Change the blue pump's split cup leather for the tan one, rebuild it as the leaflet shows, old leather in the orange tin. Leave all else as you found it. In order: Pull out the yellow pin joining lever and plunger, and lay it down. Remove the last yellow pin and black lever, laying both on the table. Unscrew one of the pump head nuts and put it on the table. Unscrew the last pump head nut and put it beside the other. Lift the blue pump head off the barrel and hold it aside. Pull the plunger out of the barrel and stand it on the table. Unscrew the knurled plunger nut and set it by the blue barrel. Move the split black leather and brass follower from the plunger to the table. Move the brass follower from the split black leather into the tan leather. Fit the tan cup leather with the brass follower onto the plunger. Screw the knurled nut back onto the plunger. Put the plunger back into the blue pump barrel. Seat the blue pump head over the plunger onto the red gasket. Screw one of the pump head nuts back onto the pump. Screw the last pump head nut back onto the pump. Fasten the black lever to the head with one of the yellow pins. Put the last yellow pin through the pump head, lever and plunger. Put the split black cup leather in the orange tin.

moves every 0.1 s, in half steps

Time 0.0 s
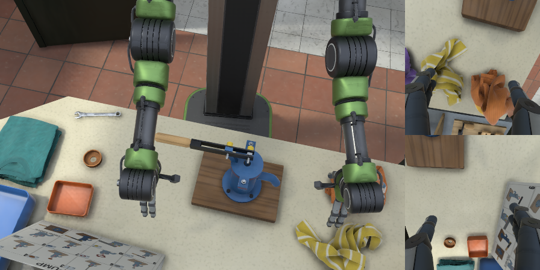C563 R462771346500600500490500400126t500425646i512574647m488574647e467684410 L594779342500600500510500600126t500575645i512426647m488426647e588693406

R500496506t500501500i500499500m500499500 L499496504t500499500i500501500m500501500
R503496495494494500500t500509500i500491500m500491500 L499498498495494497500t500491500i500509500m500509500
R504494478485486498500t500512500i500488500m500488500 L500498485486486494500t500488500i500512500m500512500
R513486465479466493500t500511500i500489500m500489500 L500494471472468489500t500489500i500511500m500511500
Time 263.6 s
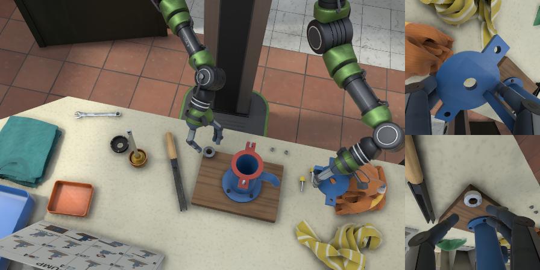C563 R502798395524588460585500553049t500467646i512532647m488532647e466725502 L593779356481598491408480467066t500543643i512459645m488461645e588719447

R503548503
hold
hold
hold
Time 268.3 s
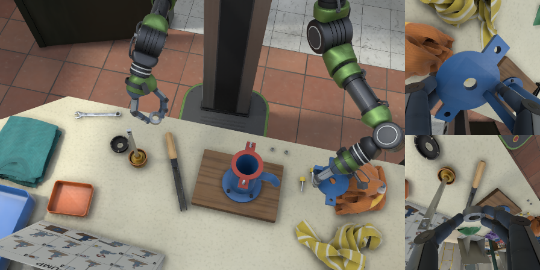C563 R457763403525588460585500553030t500477644i512526647m488522646e470722520 L592779356481598491408480467066t500543643i512459645m488461645e588719447

R362438527
R369442523
R393450512501502502500
R422460496
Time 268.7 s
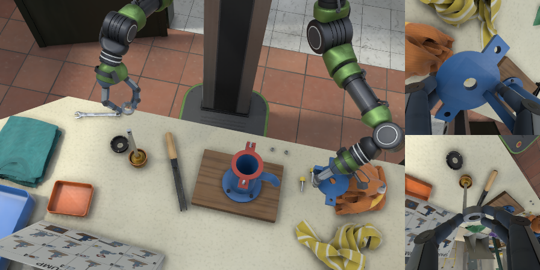C563 R438754406525588460585500552030t500477644i512526647m488522646e476723515 L592779356481598491408480467066t500543643i512459645m488461645e588719447

R458476477
R487486462
R514496446
R530500437
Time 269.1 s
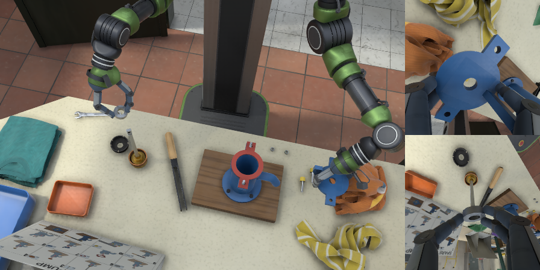C563 R435752399524589460586500552030t500477644i512526647m488522646e473724508 L592779356482598491408480467066t500543643i512459645m488461645e588719447

R535504436
R536504444
R525502464
R513500482t500511497i500484495
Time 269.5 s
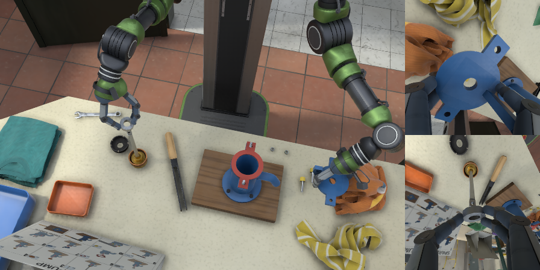C563 R441753391524589460586500552030t500477644i512526647m488522646e469725502 L592779356482598491408480467066t500543643i512459645m488461645e588719447

hold
hold
hold
hold
hold
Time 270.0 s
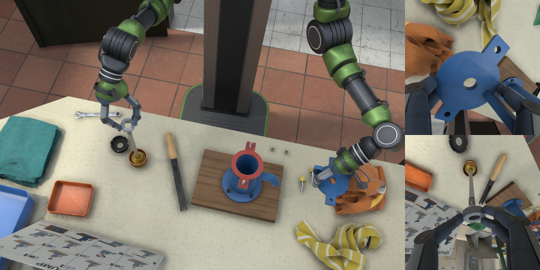C563 R441753390524589460586500552030t500477645i512526647m488522646e469725502 L592779356482598491408480467066t500543643i512459645m488461645e588719447

hold
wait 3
R497502503495500491500
R494506502491500482500
R492512502487502477500
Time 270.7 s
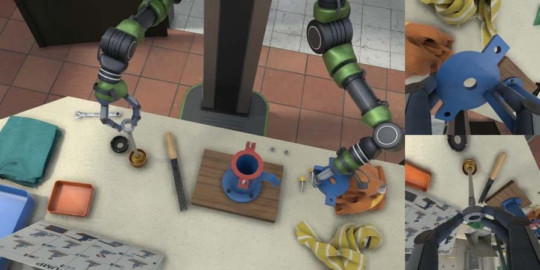C563 R441754390527587459586498552030t500477645i512526647m488522646e469725502 L592779356481598491408480467066t500543643i512459645m488461645e588719447

R492514502485502475500
R492518502488502479500
R495522504
R497530503496500493500
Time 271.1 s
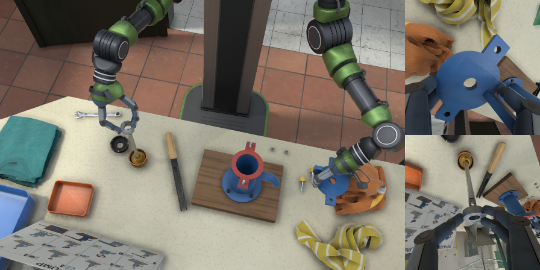C563 R440756390536580453585491551030t500477645i512526647m488522646e470725503 L592779356482598491408480467066t500543643i512459645m488461645e588719447

R499536502
R501540502
R499542502
R499548504
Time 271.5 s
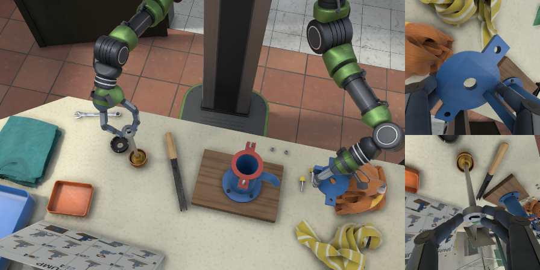C563 R440762389538580452585491552030t500477645i512526647m488522646e471725504 L592779356482598491408480467066t500543643i512459645m488461645e588719447

R499558504
R499578504
R499596502
R499610502
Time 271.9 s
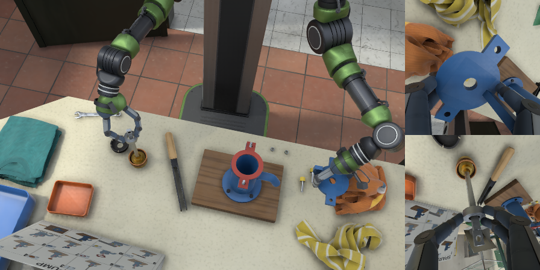C563 R440774390538580452585491552030t500477645i512526647m488522646e471725504 L592779356482598491408480467066t500543643i512459645m488461645e588719447

R499616502
R499616504
R499610504
R499590504
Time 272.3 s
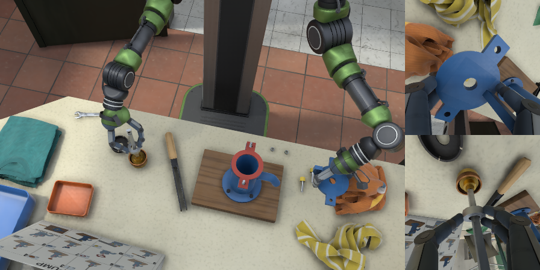C563 R440792389538579452585490552030t500477645i512526647m488522646e470725502 L592779356482598491408480467066t500543643i512459645m488461645e588719447

R499566504
R499540502
hold
hold
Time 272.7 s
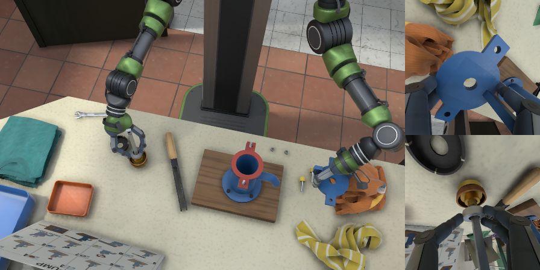C563 R440801390538579452585491552030t500477645i512526647m488522646e469725499 L592779356482598491408480467066t500543643i512459645m488461645e588719447

hold
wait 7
R499500504
R499502504498500499500i500483494m500497500
R499504504
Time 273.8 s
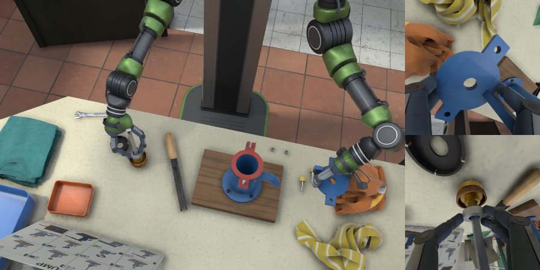C563 R440801390537579452585491552030t500477645i512526647m488522646e469725499 L592779356482598491408480467066t500543643i512459645m488461645e588719447

R499506504
R499508504
R499512502
R501514502t500510498i500484495m500498500
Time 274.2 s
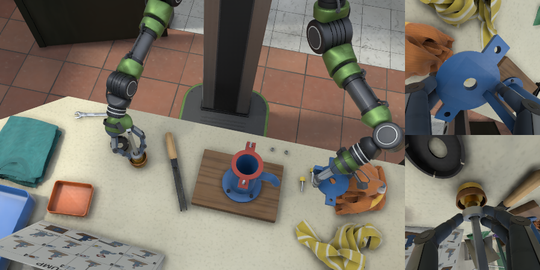C563 R440803390538579452585491552030t500477645i512526647m488521646e468725499 L592779356482598491408480467066t500543643i512459645m488461645e588719447

R501514502
R501510502m500499500
R499506502t500509498i500486496
Ri500488496m500501500
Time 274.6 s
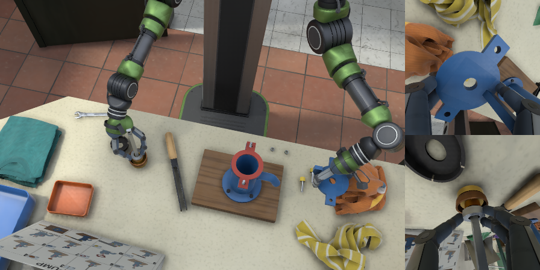C563 R440804390538579452585491552030t500476645i512526647m488521646e468725498 L592779356482598491408480467066t500543643i512459645m488461645e588719447

Rt500508498
Rt500507498i500489497
Ri500487496
hold
R499500504500506500500i500486496
R501502504500514500500
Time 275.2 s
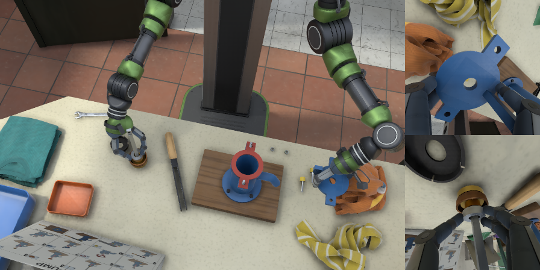C563 R440805390537579451586491550031t500477645i512526647m488522646e468725498 L592779356482598491408480467066t500543643i512459645m488461645e588719447

R502502506502526499500
R504502505502540499500
R504502507502552499500
R504502507500564500500t500508498
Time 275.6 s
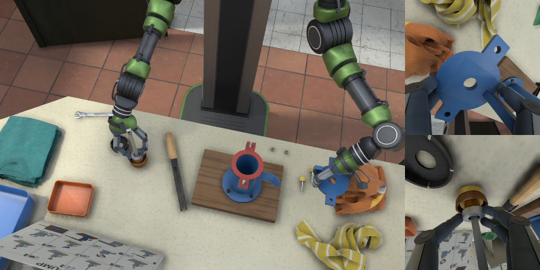C563 R441805390527579445594490531030t500476645i512525647m488521646e469725501 L592779356482598491408480467066t500543643i512459645m488461645e588719447

R504502505500572500500t500509497
R506502505501590502500
R506502505499608502500t500510497
R507502502499630502500i500486495m500499500
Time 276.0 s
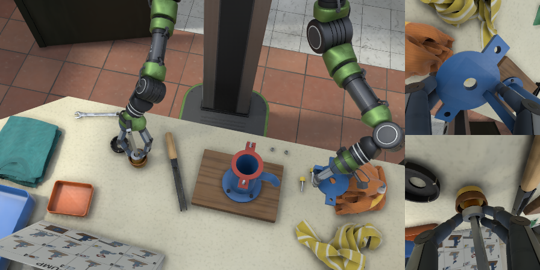C563 R441805390499579439598489484030t500476645i512526647m488522645e468725502 L592779356482598491408480467066t500543643i512459645m488461645e588719447

R509502502499644504500t500511496i500485495
R508502500501652504500t500511497i500484495m500497500
R507502496503652503500t500512497i500482495m500495500
R505502496504632501500t500512496i500481494
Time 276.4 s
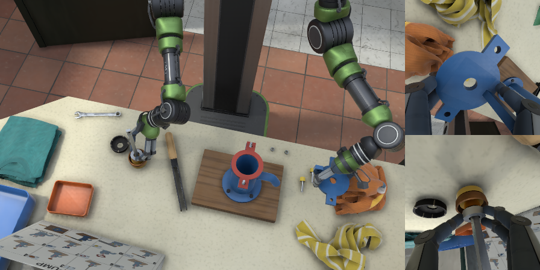C563 R442805390455579457557489419030t500477645i512526646m488522645e469723482 L593779356481598491408480467066t500543643i512459645m488461645e588719447

R504500499504604501500t500513496
R501500502504568501500
Rt500512496i500482494m500496500
hold
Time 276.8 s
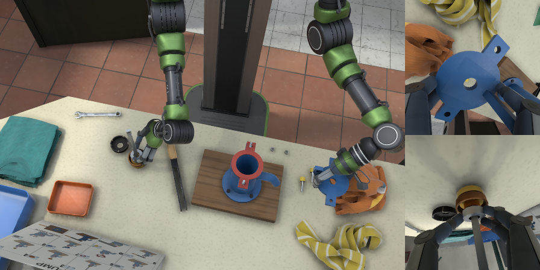C563 R443805390442578477524490404030t500477644i512526646m488522646e471718462 L593779356482598491408480467066t500543643i512459645m488461645e588719447

hold
hold
hold
Rt500511497i500483495m500497500
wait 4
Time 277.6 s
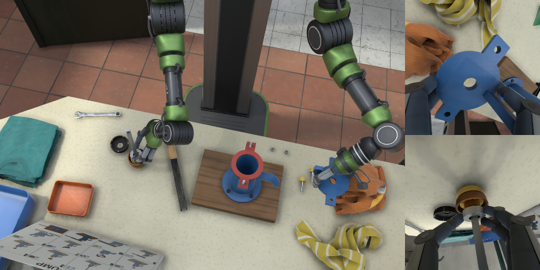C563 R442805390442579478523490403030t500477645i512526646m488522646e471717461 L593779356481598491408480467066t500543643i512459645m488461645e588719447

R496498499516488483500t500510497i500485495
R495494497529470471500t500504499i500493498m500499500
R493496498532432474500t500499500i500501500m500501500
R493498504523396485500t500499499i500502500m500503500
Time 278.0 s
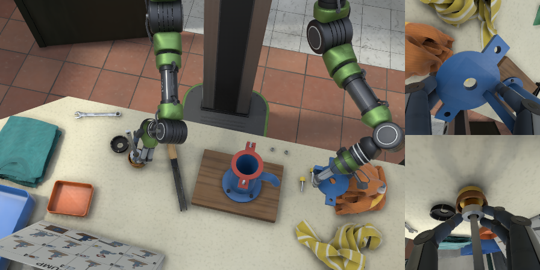C563 R442804389456587478541498409032t500474645i512526646m488520645e470718463 L592779356481598491408480467066t500543643i512459645m488461645e588719447

R492500509513366494500t500499499i500504500m500505501
R493500512506350498500t500498500i500505500m500508502
R491500513502348501500t500496500m500512503
R493500510499352504500t500495501i500502500m500514503
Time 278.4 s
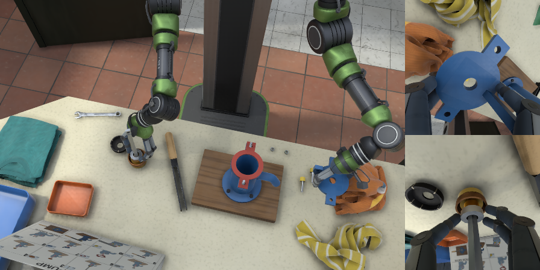C563 R442805390485589457593498463042t500470645i512531646m488527646e468724486 L593779356481598491408480467066t500543643i512459645m488461645e588719447

R492496507497366503500
R492496507497380503500m500503500
R491494505497400503500m500499500
R490494503495416504500t500504500i500496500m500495500
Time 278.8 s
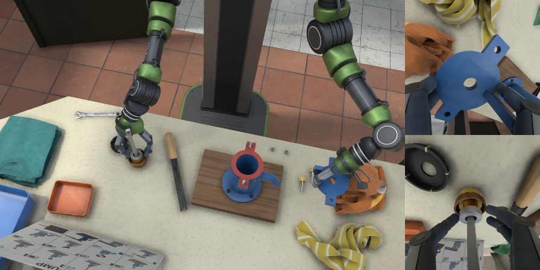C563 R442805390513589457597498525047t500468646i512531646m488532647e468725498 L592779356481598491408480467066t500543643i512459645m488461645e588719447

R492494502495436504500t500505500i500495500m500490500
R492494500494452502500t500505500m500495500
R494496500496468501500t500499500i500495500m500494500
Ri500495500
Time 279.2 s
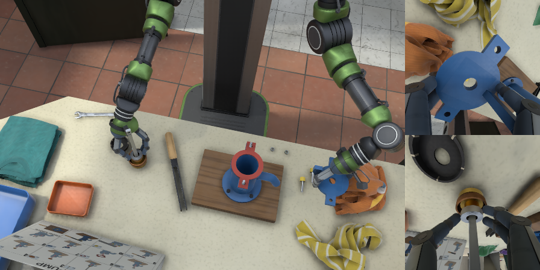C563 R441804390524588460587499549038t500470646i512525646m488524647e468725499 L592779356482598491408480467066t500543643i512459645m488461645e588719447

R499498502498500501500t500502499i500500501m500499499
R501500504500516500500t500508498i500498499m500496499
R504502505500534500500t500515497i500494498m500492498
R506504505500550500500t500516496i500491497m500490497
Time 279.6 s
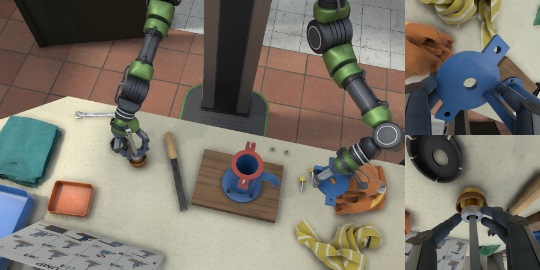C563 R441804390520588458591499542032t500473645i512523646m488522646e468725499 L592779356482598491408480467066t500543643i512459645m488461645e588719447

R506504505500568500500t500516495i500491497m500490497
R505504503500584500500m500489496
R505502503501604502500
R506502500501620502500m500490497
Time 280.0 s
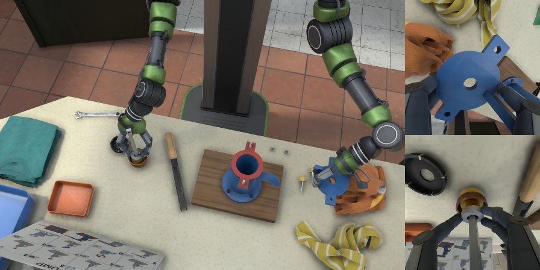C563 R442805390500589454600498497031t500474645i512522645m488522645e468725498 L592779356482598491408480467066t500543643i512459645m488461645e588719447

R506502498501636502500
R505502496501648502500
R505502494503652503500
R504502493505650503500
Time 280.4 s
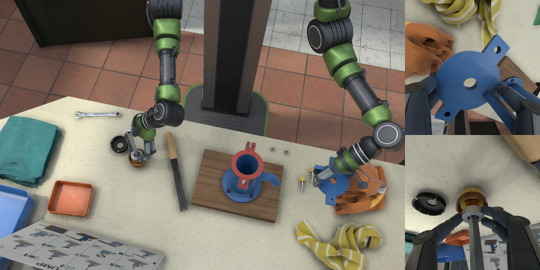C563 R442805390468588466570498428031t500475644i512523645m488522645e469723480 L593779356481598491408480467066t500543643i512459645m488461645e588719447

R503502495505626503500
R499500498504596501500t500510497i500493498m500491498
R496498501504548501500t500504499i500498500m500497500
R495496506502504499500t500499500i500501500m500501500
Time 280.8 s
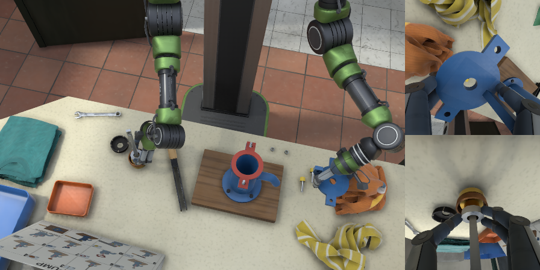C563 R443804389455588486529500404032t500473644i512523645m488522646e469716458 L593779356482598491408480467066t500543643i512459645m488461645e588719447

R494498508502448499500t500499500i500503500m500503500
R493498512499402498500t500498500i500504500m500504500
R491498513500368500500t500498500i500504500m500504500
R491496513498352501500t500498500
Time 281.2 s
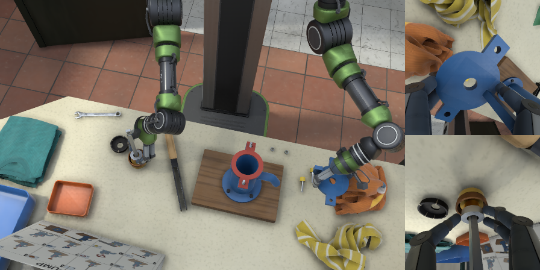C563 R442805389469589467571499429039t500471645i512527645m488527646e469721473 L592779356481598491408480467066t500543643i512459645m488461645e588719448

R491494513499350502500t500499500
R491494511499354502500m500502500
R492494509497368503500t500499501i500502501m500503501
R492496507497382503500
